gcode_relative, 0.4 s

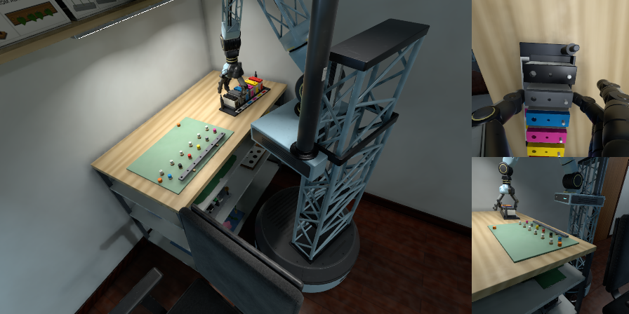R 604 -12 900, 0 1 -100, 98 20 0, 81, tips 0 -56 176, 30 95 176, 0 48 178, -30 103 174. Base. Camera -406 684 1606, 60 -38 -70, -61 -79 -9

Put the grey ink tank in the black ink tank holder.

G91 G1 X0.0 Y0.0 Z0.0 A0.0 B0.0 C0.0 S87.3
M100 (thumb) 0.0 -3.7 0.0
M100 (index) 0.0 5.4 -3.2
M100 (middle) 0.0 5.0 0.1
M100 (ring) 0.0 -0.6 0.0
